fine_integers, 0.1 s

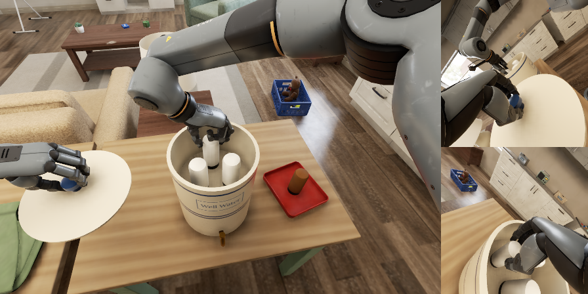R 506 58 270, 0 -1 -100, 41 -91 0, 38, tips 16 20 123, 26 73 124, 6 74 124, -13 40 60. L 344 335 290, 19 -25 -95, -34 89 -30, 25, tips 17 -26 123, 25 -67 125, 6 -67 124, -14 -62 121. Camera 128 6 679, 65 4 -76, 7 -100 0
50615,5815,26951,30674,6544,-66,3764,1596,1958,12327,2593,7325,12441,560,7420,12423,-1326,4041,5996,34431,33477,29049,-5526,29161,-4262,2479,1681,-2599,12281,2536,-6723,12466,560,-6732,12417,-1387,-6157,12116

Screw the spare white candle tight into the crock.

50544,5731,27036,31343,-1071,48,2297,1896,3658,12027,2493,6425,12341,560,6520,12223,-1326,4141,5696,34370,33487,29277,-5523,29154,-4279,1001,1992,-5128,11479,2339,-4666,11692,560,-5502,11876,-1405,-6206,12119
